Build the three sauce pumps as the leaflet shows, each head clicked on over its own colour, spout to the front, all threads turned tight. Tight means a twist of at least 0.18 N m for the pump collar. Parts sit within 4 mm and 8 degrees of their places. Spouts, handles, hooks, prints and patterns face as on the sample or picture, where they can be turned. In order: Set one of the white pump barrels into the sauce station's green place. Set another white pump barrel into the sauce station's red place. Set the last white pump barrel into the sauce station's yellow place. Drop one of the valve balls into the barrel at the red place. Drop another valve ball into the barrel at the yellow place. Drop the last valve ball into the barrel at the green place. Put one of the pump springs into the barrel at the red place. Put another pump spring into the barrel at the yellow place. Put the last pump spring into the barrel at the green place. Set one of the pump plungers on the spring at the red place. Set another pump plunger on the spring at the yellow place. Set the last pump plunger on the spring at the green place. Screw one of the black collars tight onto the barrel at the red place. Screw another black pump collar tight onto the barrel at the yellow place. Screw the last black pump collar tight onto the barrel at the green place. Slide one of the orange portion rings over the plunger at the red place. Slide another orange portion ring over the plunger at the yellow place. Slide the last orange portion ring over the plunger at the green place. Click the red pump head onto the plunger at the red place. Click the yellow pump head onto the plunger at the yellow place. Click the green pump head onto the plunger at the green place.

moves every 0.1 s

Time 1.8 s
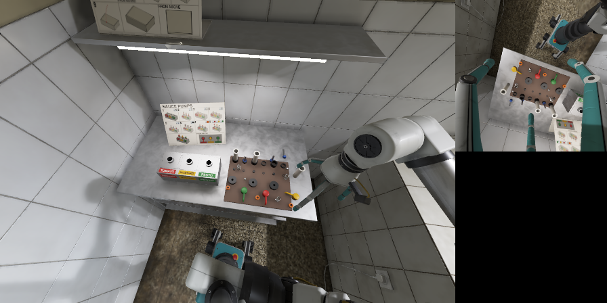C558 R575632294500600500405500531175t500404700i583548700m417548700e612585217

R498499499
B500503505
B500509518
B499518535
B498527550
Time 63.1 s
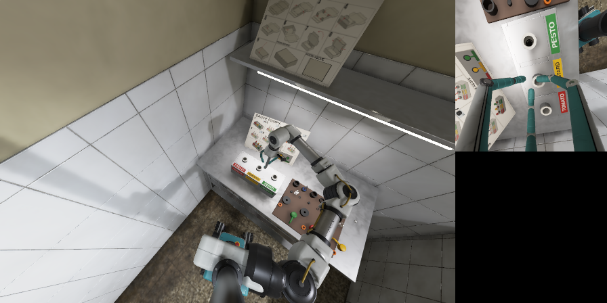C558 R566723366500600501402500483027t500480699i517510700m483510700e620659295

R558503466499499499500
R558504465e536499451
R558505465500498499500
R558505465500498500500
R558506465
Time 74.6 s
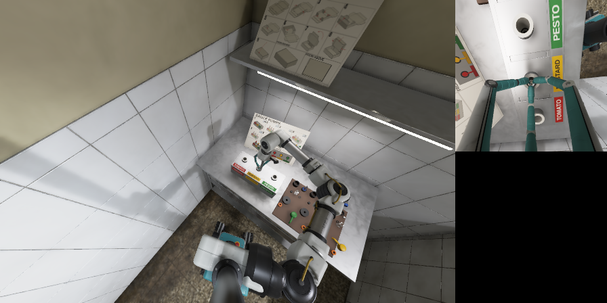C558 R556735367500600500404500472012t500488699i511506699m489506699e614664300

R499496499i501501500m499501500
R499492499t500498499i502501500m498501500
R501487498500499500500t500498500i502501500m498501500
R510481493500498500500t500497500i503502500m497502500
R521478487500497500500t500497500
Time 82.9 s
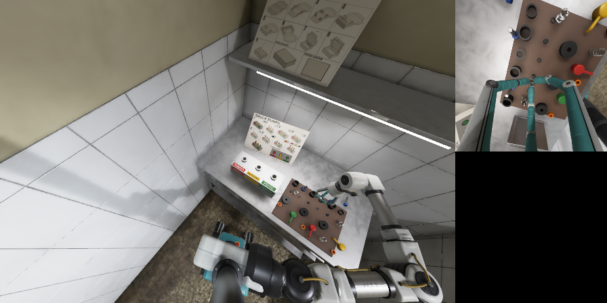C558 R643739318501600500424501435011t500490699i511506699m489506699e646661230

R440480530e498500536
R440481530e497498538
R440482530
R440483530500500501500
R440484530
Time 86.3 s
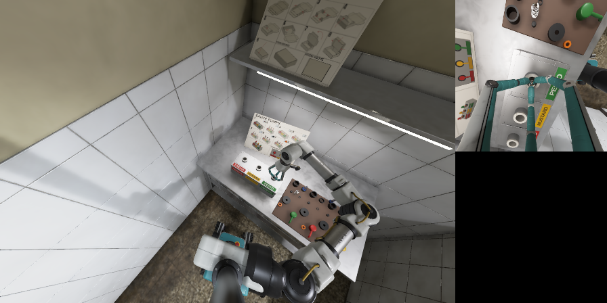C558 R579735351500600500424500435014t500488699i512508700m487507700e632664279

R499493499t500497499i502501499m498501499
R501489499t500497500i502501500
R509487495t500491500i507504500m493504500
R521488490t500489500i508504500m492504500
R536495484t500491500
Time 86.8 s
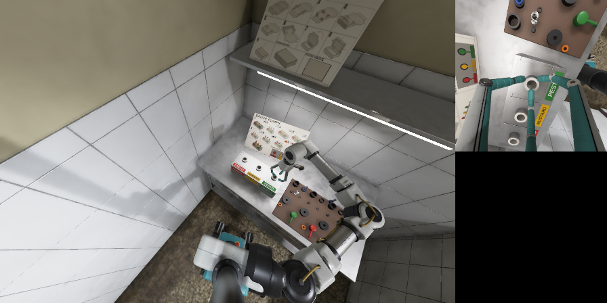C558 R584731349500600500424500435033t500477699i520512699m480511699e634662277

R547502479
R552511477
R553516476
R552521477e515501459
R551525477e512503462
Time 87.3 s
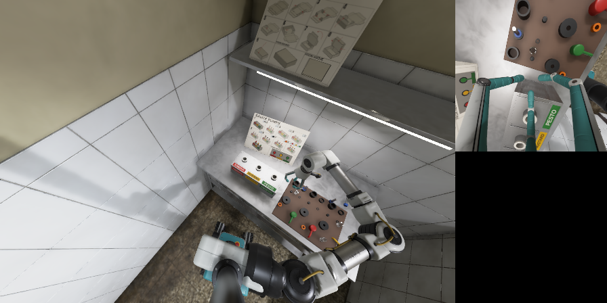C558 R607737339499600500424500435037t500475699i521512699m478512699e642663259

R546529480e509505467
R539531483
R526529488
R514523493
R505514496
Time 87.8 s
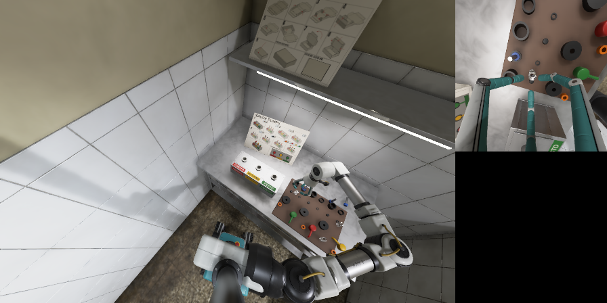C558 R621750334499600500424499435037t500475699i521512699m478512699e644666249

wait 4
R499499500
hold
hold
hold
R498509499
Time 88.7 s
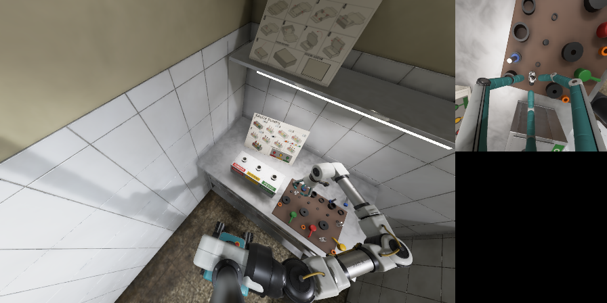C558 R622751334500600500424500435037t500475699i521512699m478512699e644666248

R498519499
R499524499
R499522499
R499514499
hold
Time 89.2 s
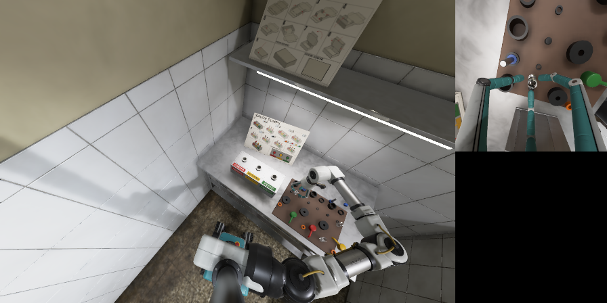C558 R622760334500600500424500435037t500475699i521512699m478512699e644669249

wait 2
Rt500502500i498499500m502500500
Rt500504500i496498500m504498500
hold
Rt500504500i496498500m503498500
Rt500504500i496498500m503498500
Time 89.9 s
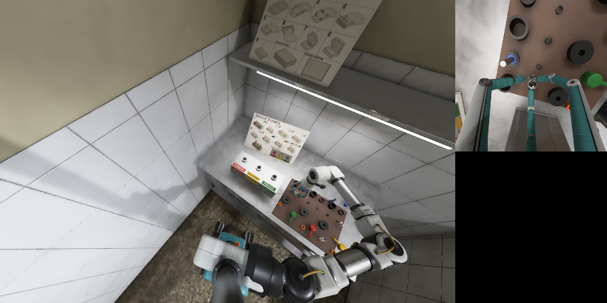C558 R622760334500600500424500435028t500479699i517510699m482510699e644669249

Rt500504500i496498500m503498500
Rt500504500i496498500m503498500
Rt500504500i496498500m503498500
Rt500504500i496497500m503498500
Rt500501499i497498499m503499499
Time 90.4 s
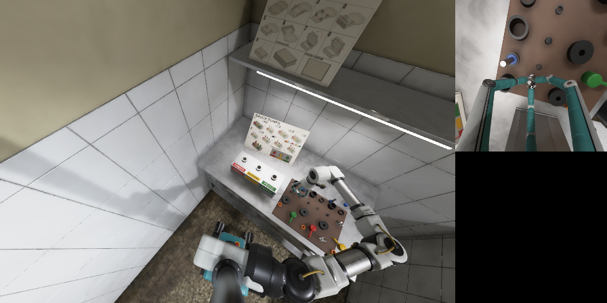C558 R622760334500600500424500435019t500485699i513508700m485508699e644669249

Rt500505498i492495497m508496497
Rt500507497i490494495m511494496
R498498499i490494496m510495497
R498492499m509495497
R498483500i491495497
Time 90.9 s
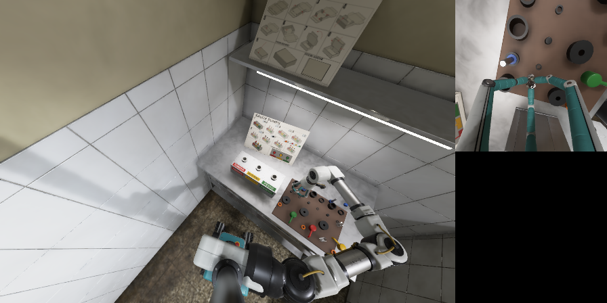C558 R621760333500600500424500435017t500485698i512507699m486508699e644669249

R495468502
R490456505
R480448510
R470446515
R461449521e493485530
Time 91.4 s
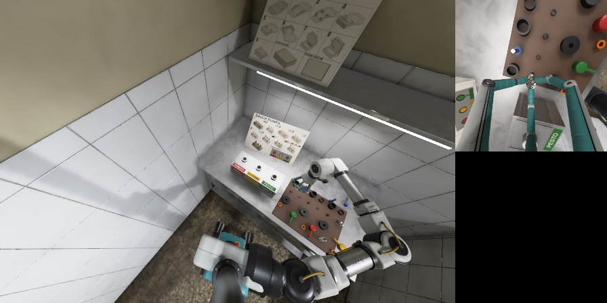C558 R616742337500600500424500435017t500485698i512508699m486508699e643665252

R455455525
R450461528
R447468530
R444472531
R443477532
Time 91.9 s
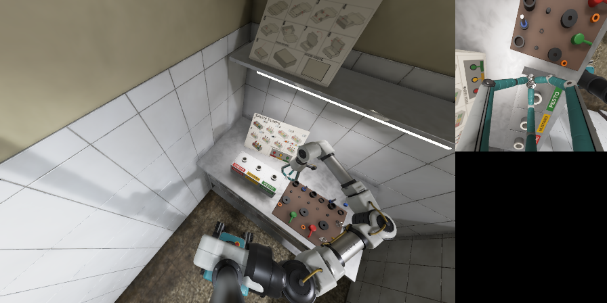C558 R594726349500600500424500435017t500485698i512508699m486508699e636660272

R442480532
R441484532
R441487532e465492547
R440490533
R440493533
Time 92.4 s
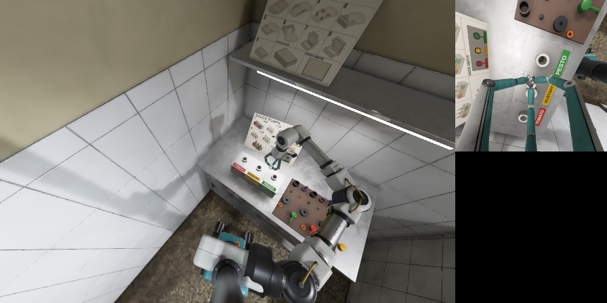C558 R569718363500600499424500435017t500485698i512508699m486508699e621656293

R440494533
R440498533
R441501533
R443506531
R447510529
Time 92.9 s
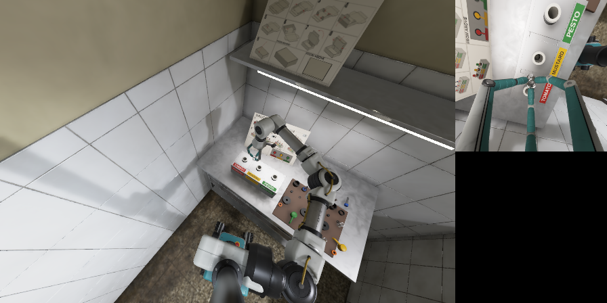C558 R543718378500600499424500435017t500485698i512508699m486508699e600654311

R459513521
R473513514
R487509506
R495504502
hold
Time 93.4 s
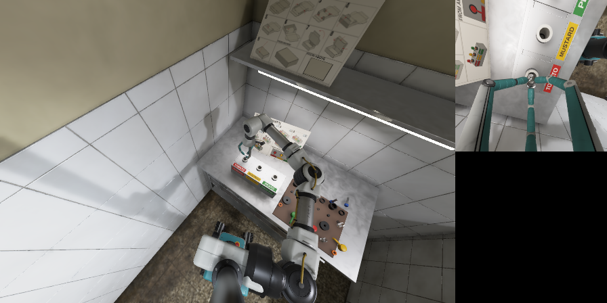C558 R532723384500600500424500435017t500485698i512508699m486508699e589656316

R499499499
hold
hold
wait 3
R499501499498500501500
R499503498496500502500
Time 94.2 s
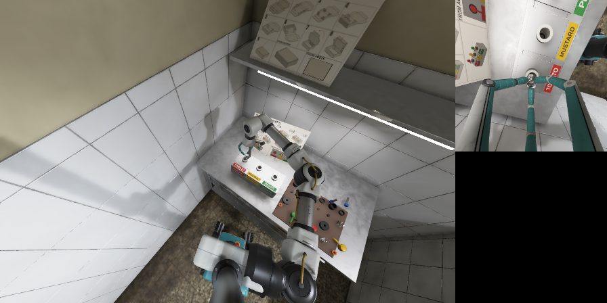C558 R532723384499600500424499435017t500485698i512508699m486508699e589657316

R499506498496500502500
R498508499t500506499m510494497
R498509499
R498509499
R499506499
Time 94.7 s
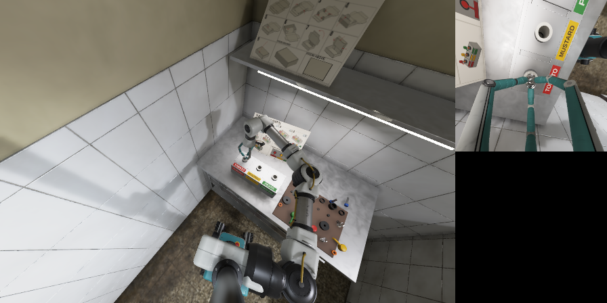C558 R532727384498600496424495435017t500485699i513507699m486507699e588659316

hold
R499501499
hold
hold
hold
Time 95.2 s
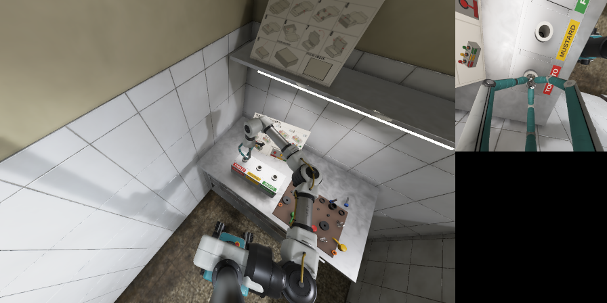C558 R532727384498600496424496435017t500485699i512507699m486507699e588659316

hold
hold
R499496499501500499500
R499492499502500498500
R499488499503500498500
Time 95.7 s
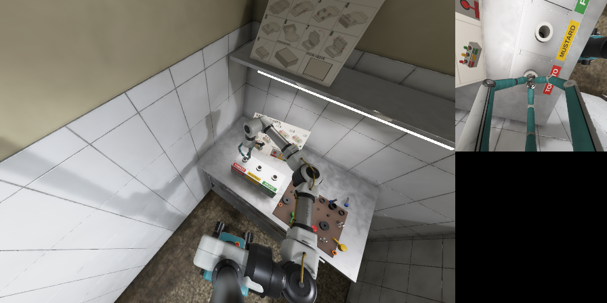C558 R532726384498600497424497435017t500485699i512507699m486507699e588659316

R499486500503500498500
R499489500
hold
hold
hold
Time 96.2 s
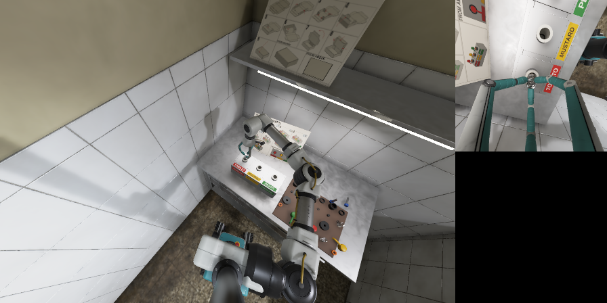C558 R532723384500600499424500435017t500485699i512507699m486507699e589656316

hold
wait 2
R495502498500500493500
R492504497500500488500
R491506497500499488500
R495508498
